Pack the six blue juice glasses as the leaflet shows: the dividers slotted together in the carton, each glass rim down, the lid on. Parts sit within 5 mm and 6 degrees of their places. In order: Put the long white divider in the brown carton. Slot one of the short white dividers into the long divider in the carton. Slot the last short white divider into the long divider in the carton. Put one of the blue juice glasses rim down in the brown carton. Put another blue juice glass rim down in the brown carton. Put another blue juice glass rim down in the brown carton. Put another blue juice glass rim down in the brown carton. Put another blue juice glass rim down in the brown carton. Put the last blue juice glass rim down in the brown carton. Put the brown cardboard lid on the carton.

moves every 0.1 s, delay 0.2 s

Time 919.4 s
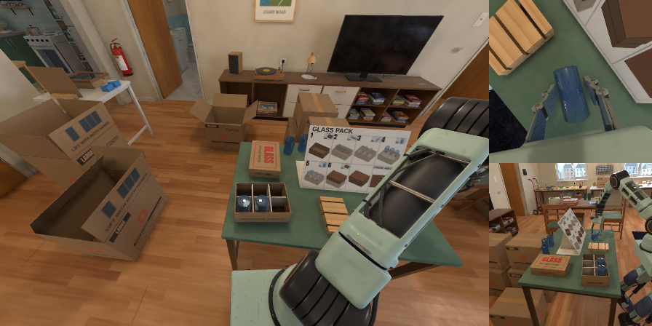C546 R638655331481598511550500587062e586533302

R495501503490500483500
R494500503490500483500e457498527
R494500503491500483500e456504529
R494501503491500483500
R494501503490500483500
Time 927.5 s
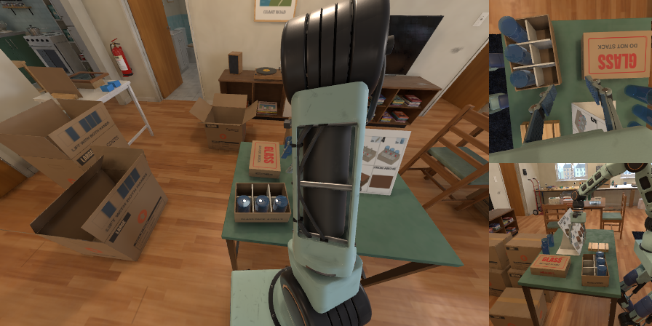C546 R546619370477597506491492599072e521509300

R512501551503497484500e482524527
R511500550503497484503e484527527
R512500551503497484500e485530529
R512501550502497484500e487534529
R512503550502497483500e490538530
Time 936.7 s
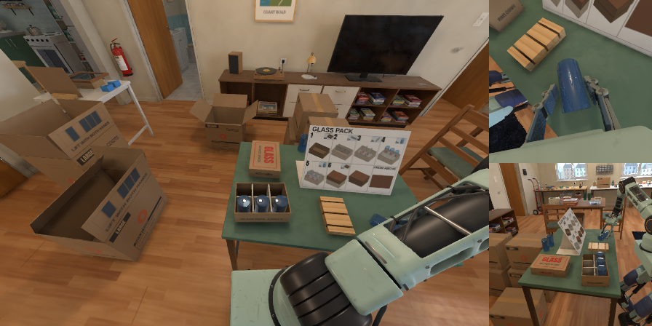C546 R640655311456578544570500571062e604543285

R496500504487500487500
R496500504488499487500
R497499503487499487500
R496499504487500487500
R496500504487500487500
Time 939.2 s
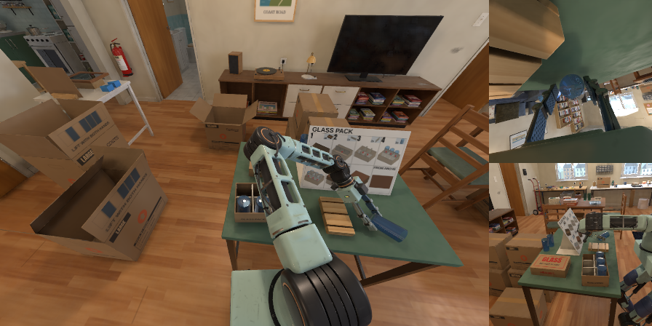C546 R630655320559555442570500571062e512577344

R500500500500500500478
hold
hold
hold
hold
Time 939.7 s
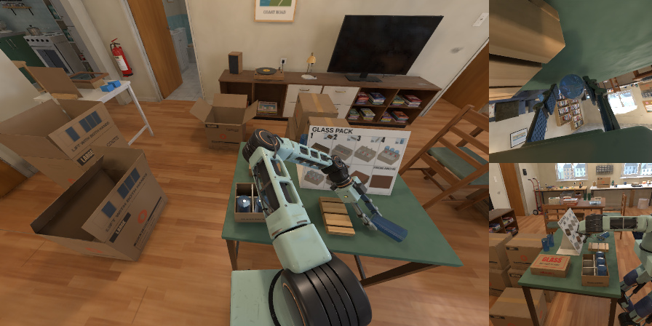C546 R630655320560554441570500571056e511578344

hold
hold
hold
Re498504500
Re496512500
R500501500e492514499
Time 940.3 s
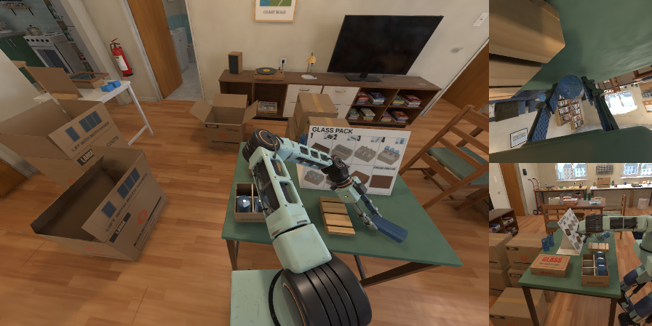C546 R630655320560554441570500571052e511578344

R500496500501500500500e495505499
R499485500502500500500e496488498
R496473503506502499500e494474496
R488467508512504498500e487463491
R481465513516505498500e482461487
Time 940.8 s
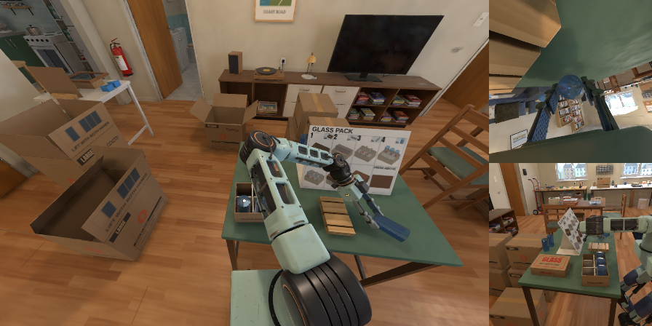C546 R630651320560556442571498571052e509580343

R473468517517505498500
R468472520517506498500
R465478522516506499500
R461480525517507500500e472478478
R459482526517507500500
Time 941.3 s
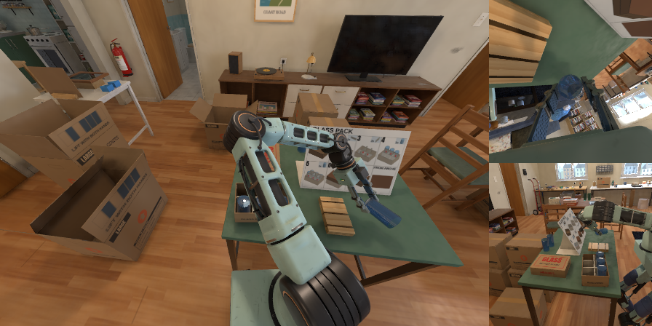C546 R616634329557570457576474559052e498559335

R457484527517507500500
R456486527516507500500
R456487525516507501500e474492475
R456488523516508502500e474494474
R454488521517508502500e475493472
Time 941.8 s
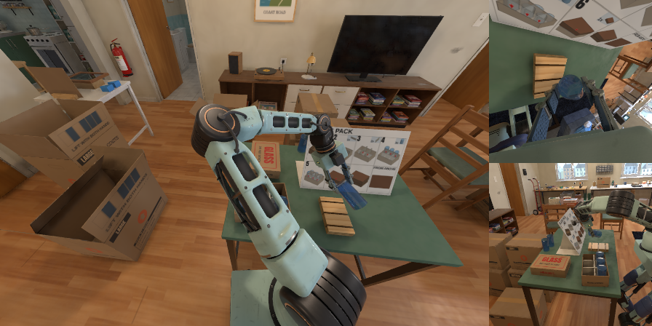C546 R595626343554580473582458539052e482548322

R455488518516508502500e476494470
R455488514516508503500e477495469
R455489511516508504500e477497468
R454489509516508504500
R455490506515508504500
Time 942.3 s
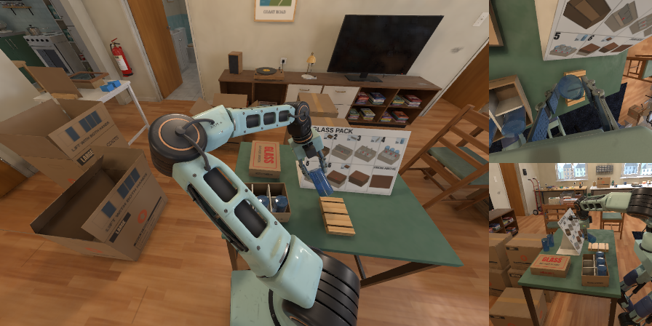C546 R568619355547588496588453509052e468545305

R454490503515508504500
R454490499515509505500e479506458
R453490497515509506500e480510457
R455490494514508506500e482511455
R453491492515508507500e483514451
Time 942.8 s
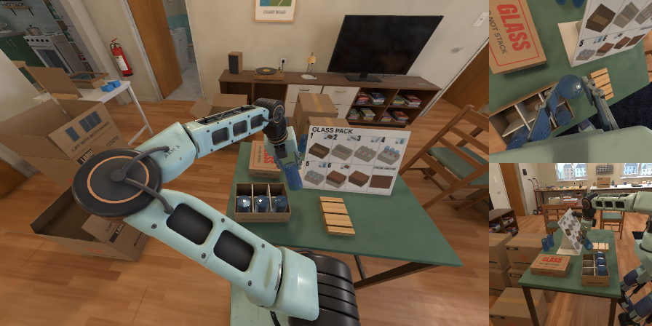C546 R543613357542590516590462481052e455545283

R453492490515508507500e486517449
R454494490514508507500e489521451
R455496490514508508500e492524454
R455499490513508508500e494526454
R457505490513507508500e496533457
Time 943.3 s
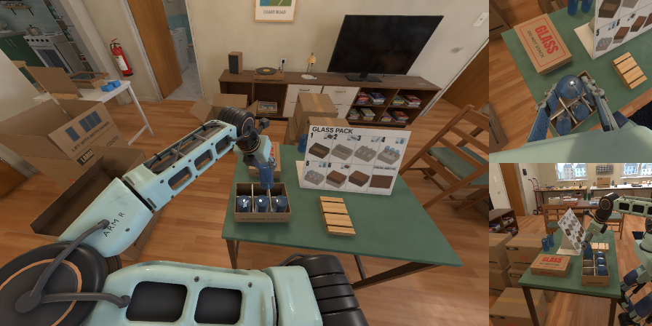C546 R517609353534587536589483458052e446554256

R465511492510505507500e495541469
R480515495506503504500e495542487
R492514499502501502500e496529499
R498507500e498512502
hold
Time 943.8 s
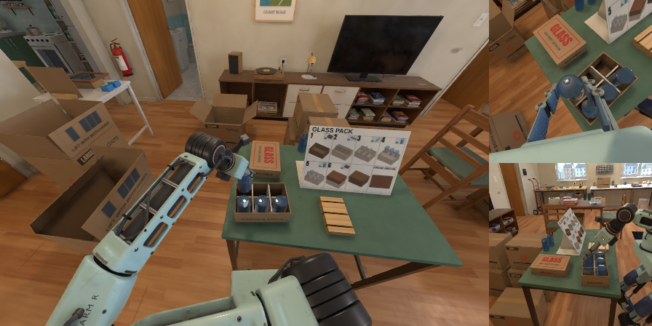C546 R499613350529582550585501448052e443575237

hold
hold
R501510500
R501521501e499513500
R500529501501500500500e499526500
R500532500e499528499
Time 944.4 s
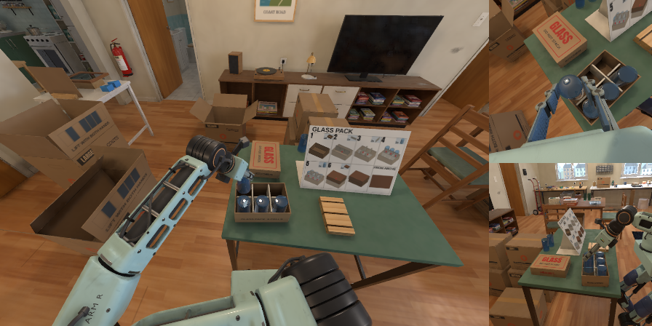C546 R499616350529582549585502448052e442578237

R500531499e501530500
R500526499e501533500
R501521499e502529502
R500514500499500500514e501520502
R500507500499500500510e501510503
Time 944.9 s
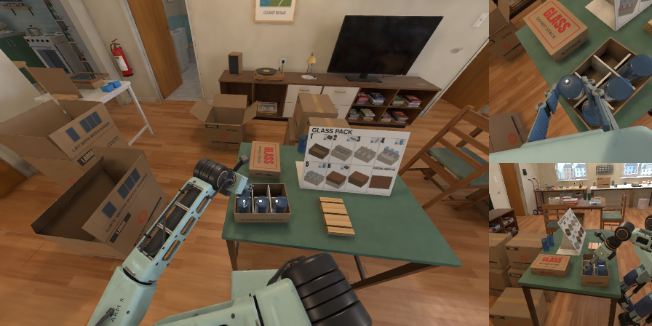C546 R499633350529581550585502448052e442595237

hold
hold
hold
hold
R500489500
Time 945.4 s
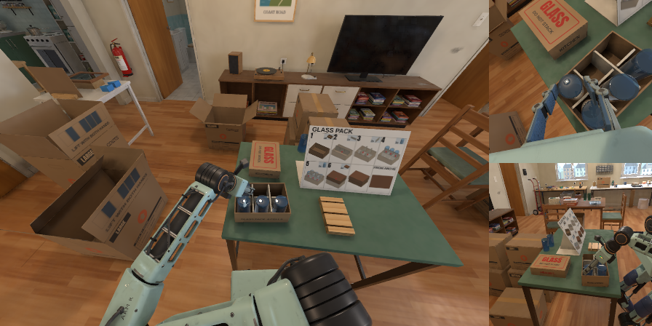C546 R499636350529582550585502448062e443601238

R500477500
R500466500499497497500e497481505
R501457501497494493500e497478510
R502455503495491491500e496475512
R504456504494489489500
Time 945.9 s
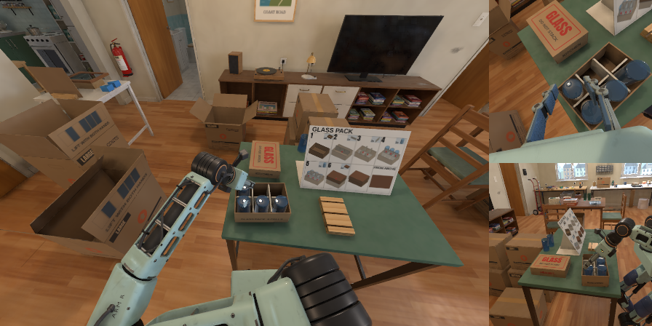C546 R499624350530582549587498451062e442595239

R506456506493488488500
R507460508493488488500e499474516
R508465510493488488500
R509468512492488488503
R512471514492488488500
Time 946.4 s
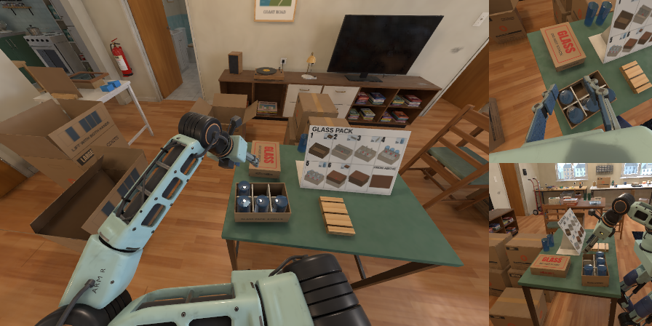C546 R502601353536581546593475472062e441579246

R513474515493489488504
R515477518492488488500e504481523
R516482520492488489500e504484523
R518486522492488489500
R519489522492489489503
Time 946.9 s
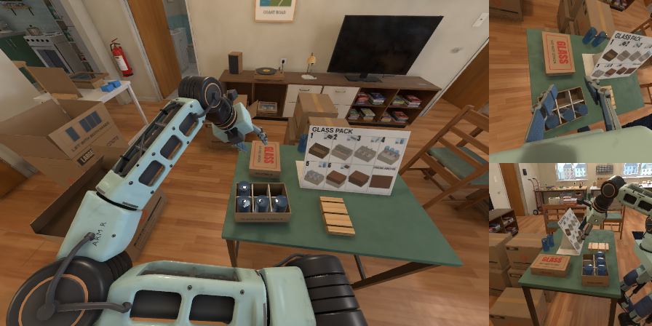C546 R509586361544580542588452499067e443566257

R522492525491489489500
R523495527491488490500
R523498527491488490500e509490528
R524500527492489490503e508496529
R525502528491489490500
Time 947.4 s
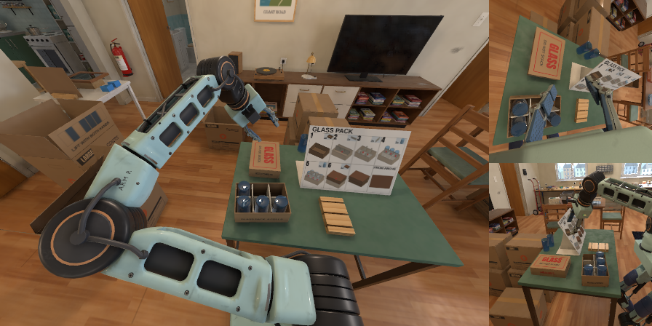C546 R521582374551578538574438528070e447556272

R526504529490489490500
R526507529490489490500
R526509529491489490503
R527511529491489490500e513502529
R529514530490489490500e515505532
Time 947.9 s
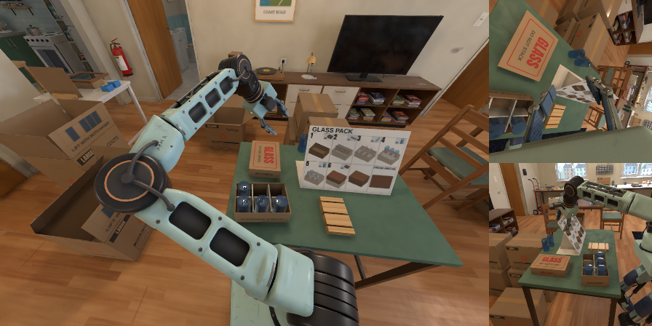C546 R535584390558574533553435554075e454552289

R529517531489489491500e517506532
R530519531489489491500e518508533
R530521531489489491500e519510532
R531524531489489491503e521513532
R531526531489489491500
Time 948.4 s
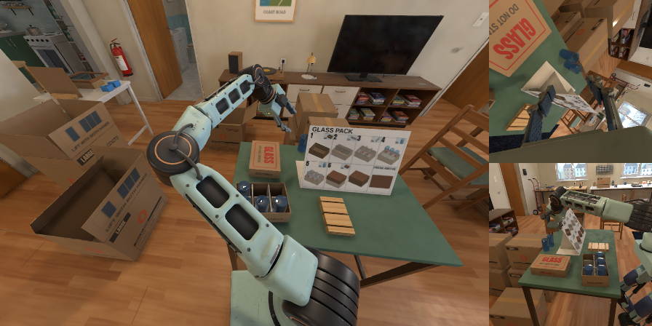C546 R552593407564571530528442576076e464555307

R529526529489490491500
R526525527489490491500
R524525525488490491500
R522526522488490492500
R520527520487490492500e519523518
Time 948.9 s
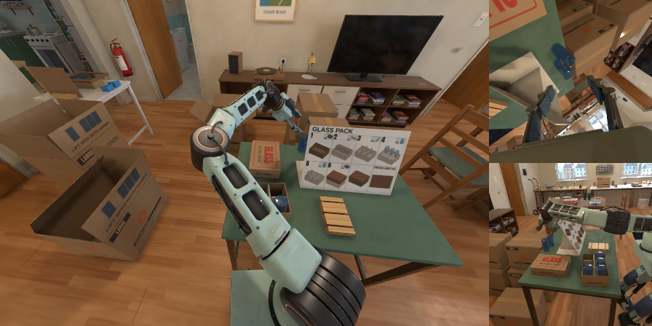C546 R568606422570566526504460592079e477563325

R516526516488490492500
R514526514487490492500
R510524510487491492500
R507524507488492493500
R503519504492493494500
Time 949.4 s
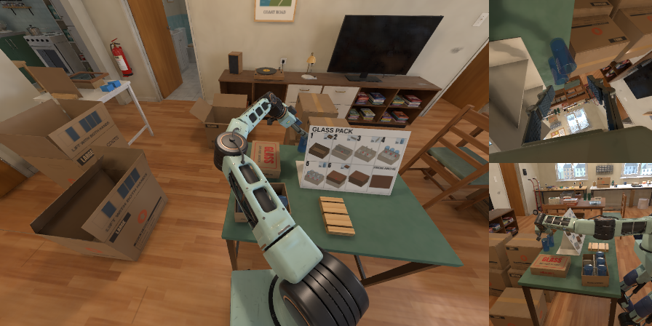C546 R578621432575562523482486597079e488575335

R502513501495496496500
hold
R500501500
R500500500
hold
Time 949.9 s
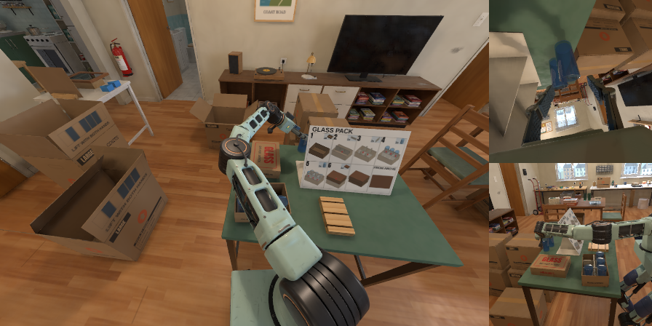C546 R580628433578558521474499597079e491581337

R500501500
R502508500
R503516501499499500494
R506526502e505517504
R508532502500500500490
R512531503
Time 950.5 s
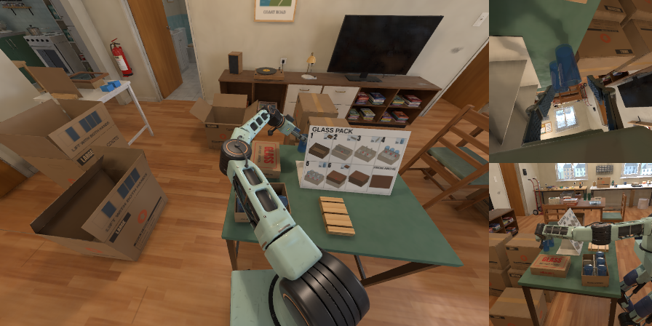C546 R581633433578559522473500596077e491583337

R514524504500500500497
R513517504
R511511503
R506504502
R502501501
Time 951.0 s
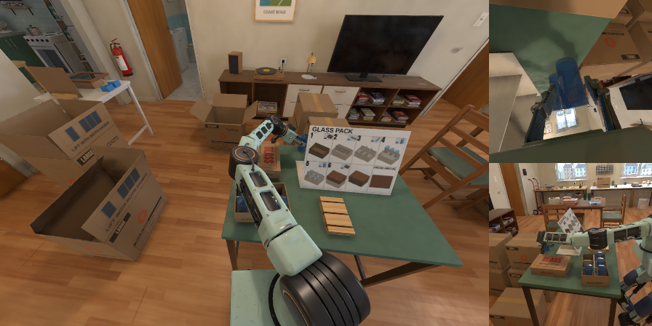C546 R587647435578558521474500597066e498592340

hold
R500500500501500500474
hold
hold
hold
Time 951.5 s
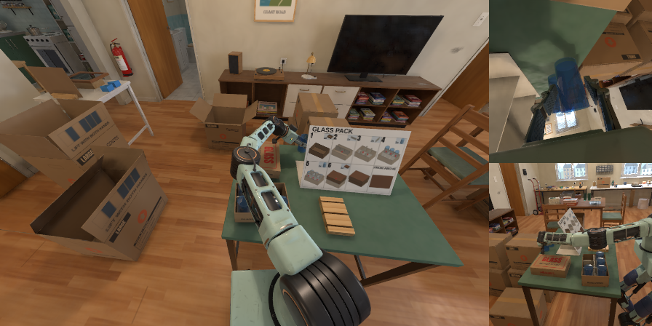C546 R588647435578558522474499596062e499592340

hold
hold
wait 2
R500488500500500501500
R500474500500500502500
R500460500499500504500e501472499
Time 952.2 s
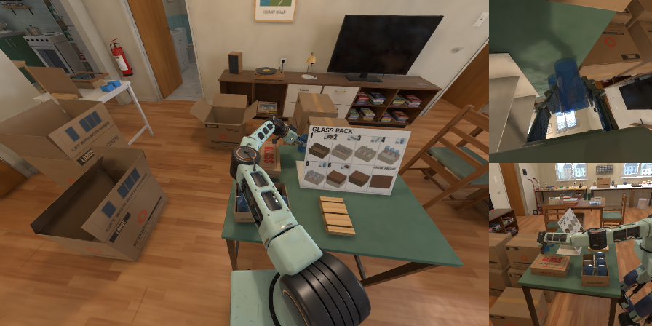C546 R588647435578558522474499596053e499592340

R500452499499500506500e504465500
R501447497499501507500e507460498
R501445496500501507500e510461499
R502447495500501507500e513462498
R503447494499501507500e517463496
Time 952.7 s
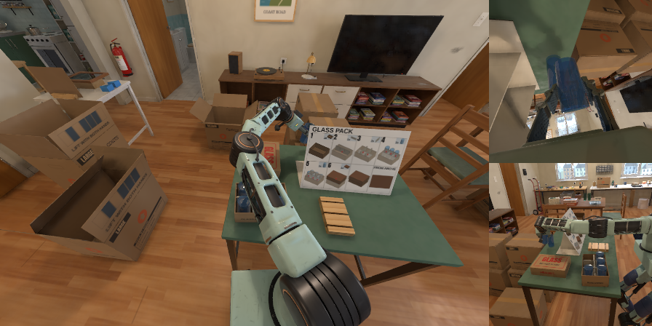C546 R588626435573565521474498597053e500576340

R504445491499500507500e518462495
R505448488499501508500e521465494
R505450485499501509500e522468493
R508450481499501509500
R511455474499501509500
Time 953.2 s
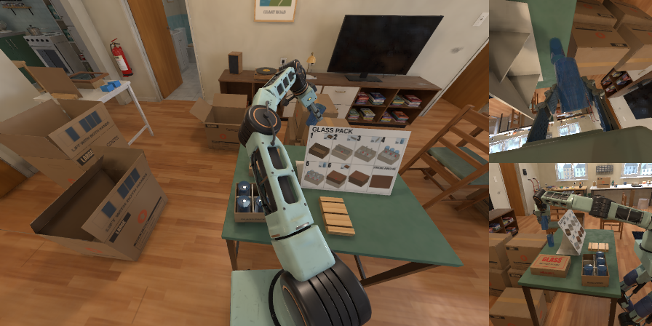C546 R590596430563575519476495597053e509555338

R514461467499501510500
R517474459499501510500
R519487454499501509500e498471480
R521497451499501508500e495475480
R522504450498501508500
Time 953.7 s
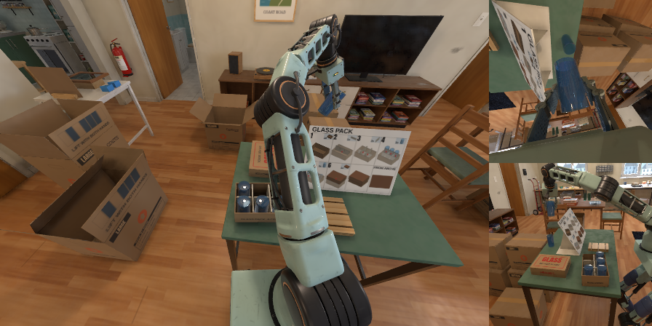C546 R596575414548586518478492597053e518536329

R523507452498502508500
R524507452498502508500
R526507453498501508500e514484486
R526508454498501508500e518487489
R528510454498502509500e523489490
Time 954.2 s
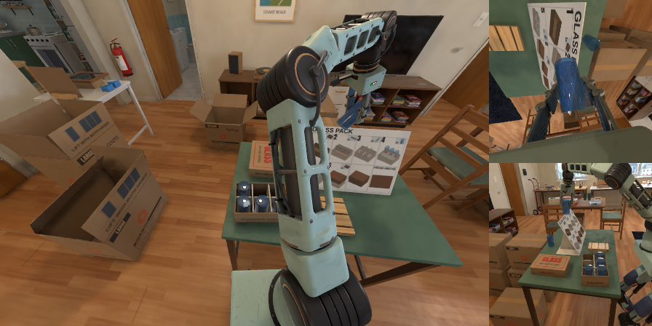C546 R608576387534593516482490598053e519523318

R528510455499501509500
R530511456499501510500e535488486
R531512457498501510500e541487482
R530516458498502510500e544492483
R528521460498502511500e544499488
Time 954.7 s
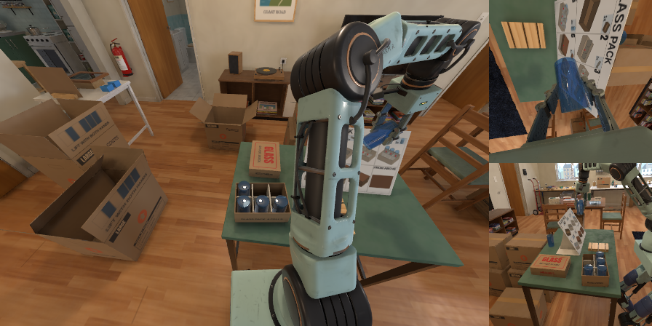C546 R623582362518598513485489598053e533516311

R525529465497502513500e548506493
R522536471497502514500e550511495
R518543475497502514500e549518498
R515547478497502514500e549524499
R512549484497502514500
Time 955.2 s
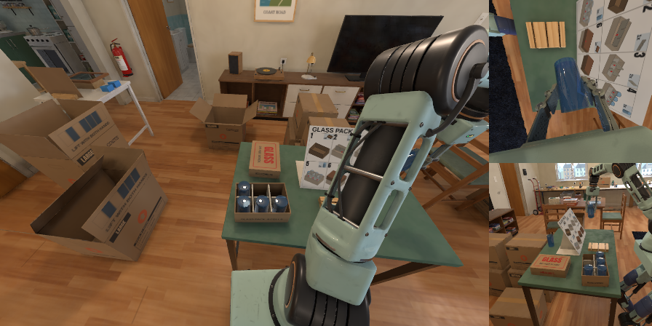C546 R637597341494599508491491599053e559517305

R509551487497502515500e545535503
R506553490497502515500e546540501
R505554492497502514500
R503553495497502514500
R502552497497502513500e538553496
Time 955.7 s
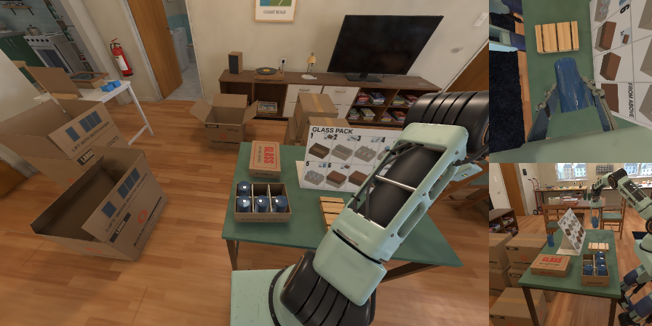C546 R642624332466594503496495600053e585535305

R501546497497501511500e531550494
R500537498498501509500
R500528500499501505500
R500518500500501502514
R500508500500500500509
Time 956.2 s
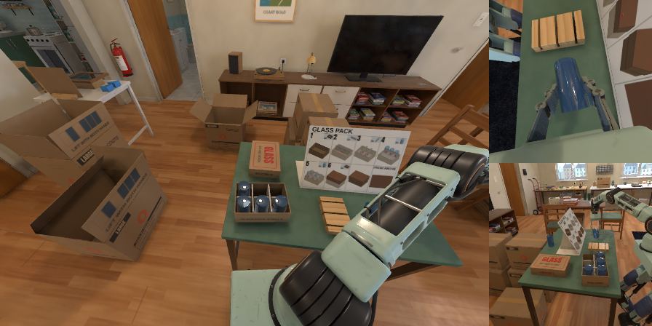C546 R643651330445583499499500600053e603563304

hold
hold
hold
hold
R499500500500500496500
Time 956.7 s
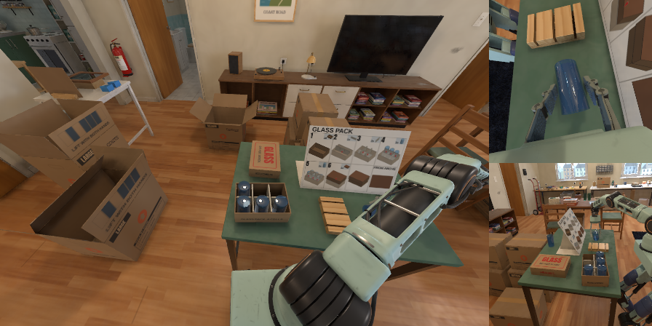C546 R643655330443582499499501600062e605568303

R498500500501500492500
R497499501501500488500
R497499500500500485500
R496499500500500482500e471452503
R496499499500500482500e473455496
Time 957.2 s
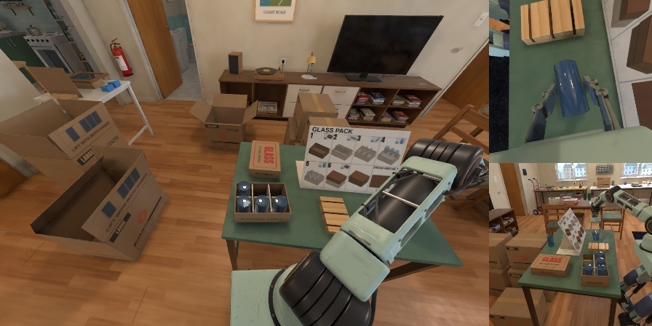C546 R642656330455589500500500600062e599558306

R496499499500500482500e473460495
R495499500500500482500e473464495
R495499500500500482500e474468495
R495499500500500482500e474473495
R494500500500500482500e473477497
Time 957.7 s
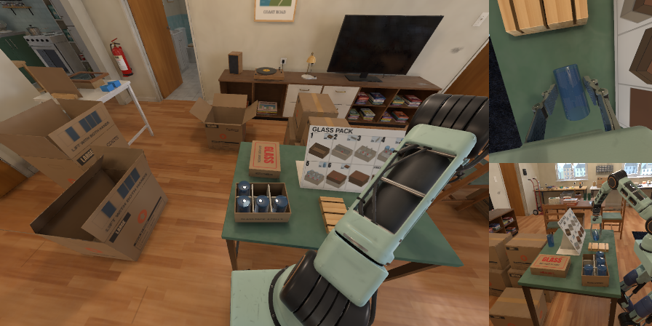C546 R640655330488599500500500600062e584534305

R494500500500500482500
R494500500500500483500
R493500500500500482500
R494500500500500482500
R494500500500500483500
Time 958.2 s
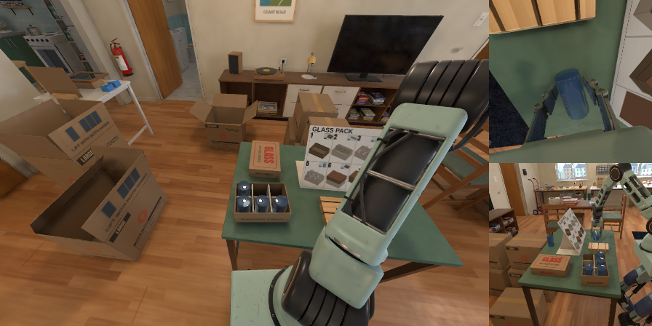C546 R636655330522597500500500600062e569522305

R494501500500500482500
R493501500500500482500
R493501500500500482500
R494501499500500482500
R494501500500500482500
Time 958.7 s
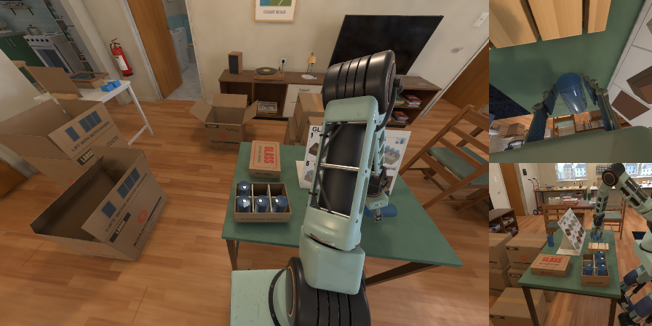C546 R633655330553585501499500600062e546524318

R494501500500500483500
R496500500500501487500
R498500500500501492500
R499501499499500496500
hold
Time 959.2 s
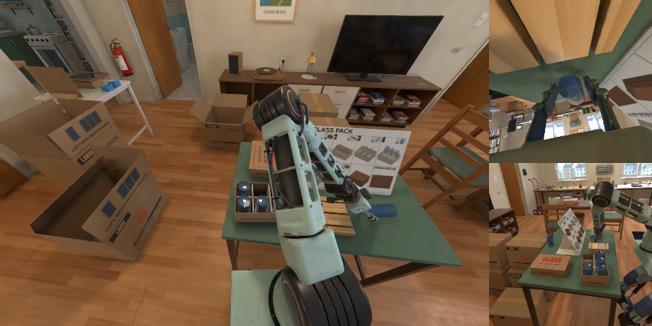C546 R630655330575566501500499600062e518544334

hold
R499500500500500500478
hold
hold
hold
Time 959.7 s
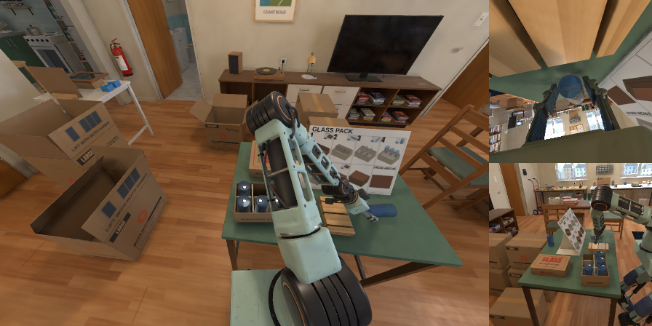C546 R630655329577564500499500600055e514548335

hold
hold
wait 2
R500490501499500501500
R497478502498500502500
R486468506495499506500
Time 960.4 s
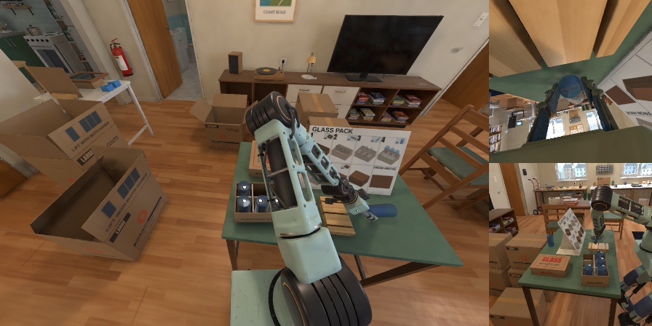C546 R630655329577564500499501600051e514548335

R474464511492497510500
R466467516491497513500e484463467
R461473518490497514500e486472471
R457478520490496515500e491478475
R456481520490495515500
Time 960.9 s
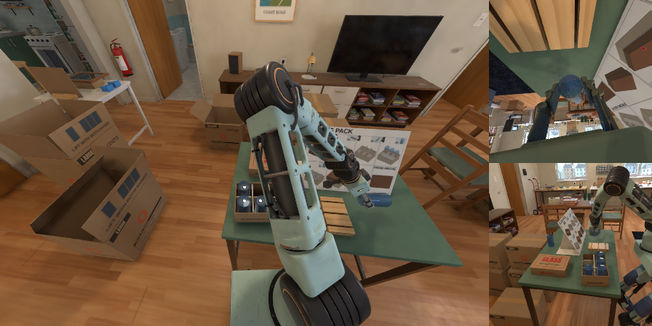C546 R617638335564577495494512599051e508530322

R455482520490495515500
R453483520490495515500
R454484518491495516500e507490490
R453485516492495516500e508492493
R453485513493495516500e509492494
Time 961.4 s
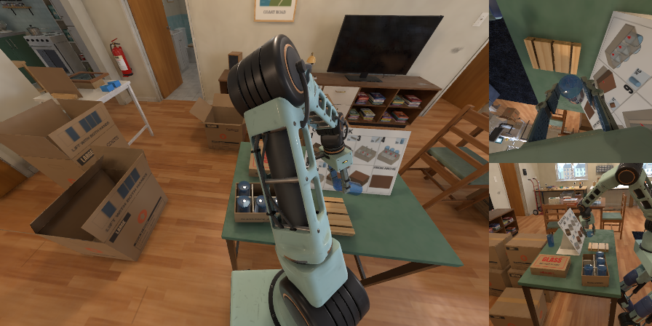C546 R593628346540590484480526594051e507519310

R453485510493495516500e509494496
R452485508493495517500e509496498
R452485506493495517500e508498500
R451485504493495518500e507498500
R451486501494495518500e506498500
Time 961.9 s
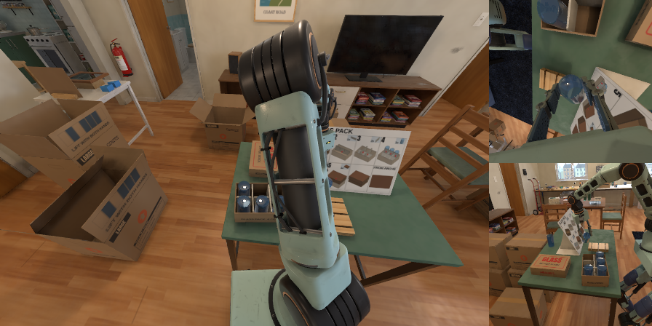C546 R570621352516596475464529589051e511515307

R450487499494495518500
R450487497494495518500
R453489496495495518500
R455491496496495518500e503502503
R460495497496495518500
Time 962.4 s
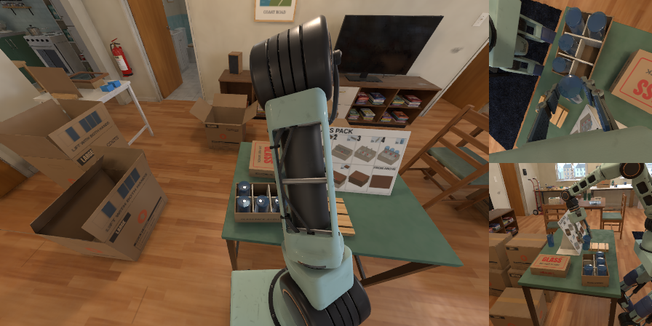C546 R540612353485592464445523581051e514514306

R463499497496495518500
R471504498496496518500
R477509498497497517500
R487512499498498513500e512508513
R494511499499499508500e512506510
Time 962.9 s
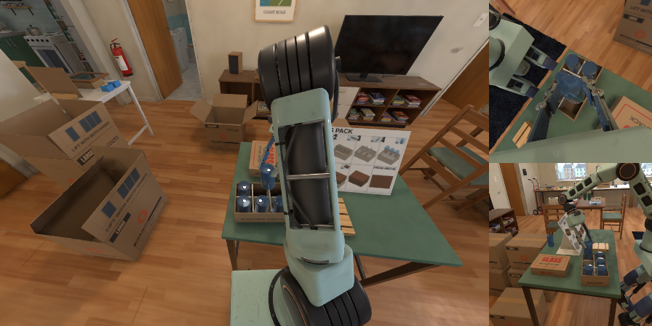C546 R521611352460580456433507574051e516516310

R499507500e507503505
R499502500500500501500
hold
hold
R501510500e504502504
R501521501e508505508
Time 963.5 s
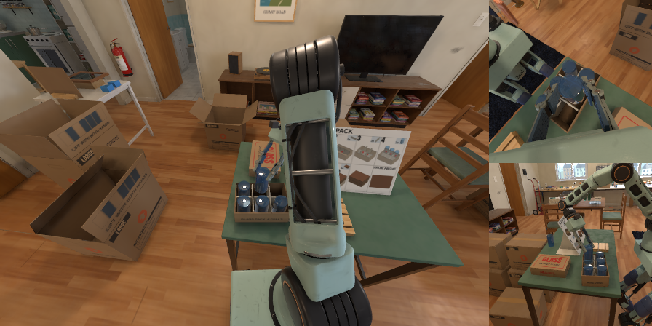C546 R518615352452575454431501573051e521519314

R501529501
R500532500
R500531499
R501527500
R500520501
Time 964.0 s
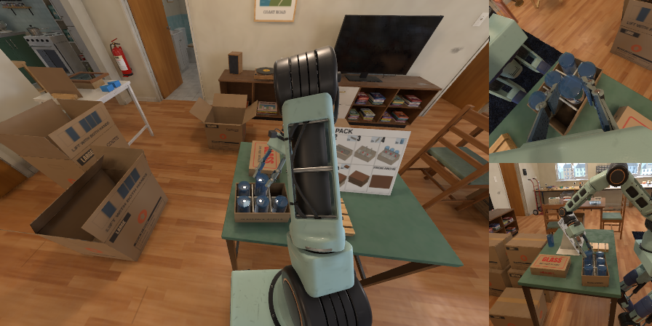C546 R518627352452574454431501573051e523523319

R500514500501500500514
R500507500501500500511
hold
hold
hold
